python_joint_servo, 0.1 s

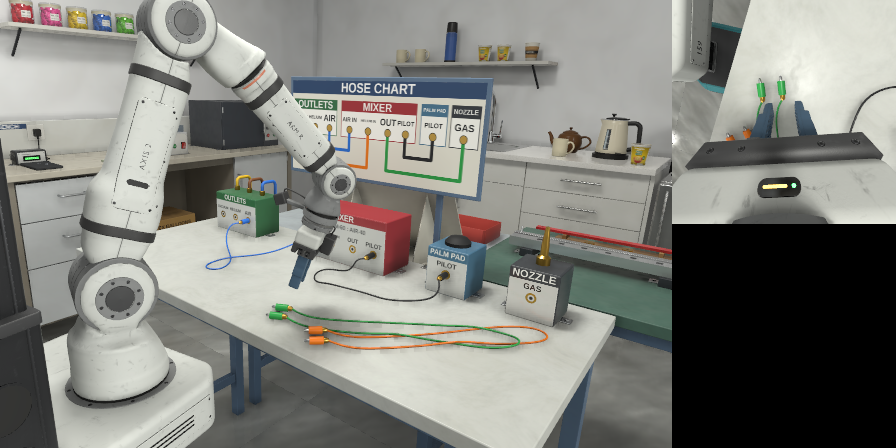R joints 28 12 125 16 57 -145, 392 -121 75, -9 30 -95, 96 29 0, 30. Torso joints 379. Base. Camera -392 -636 450, 85 46 -27, 49 -87 2
arm.servo_j([0.492, 0.209, 2.187, 0.272, 0.991, -2.537])
arm.gripper.move(0.030)
torso.move(0.379)
base.move(0.000, 0.000, 0.000)

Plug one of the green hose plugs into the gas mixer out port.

arm.servo_j([0.483, 0.241, 2.208, 0.289, 0.974, -2.590])
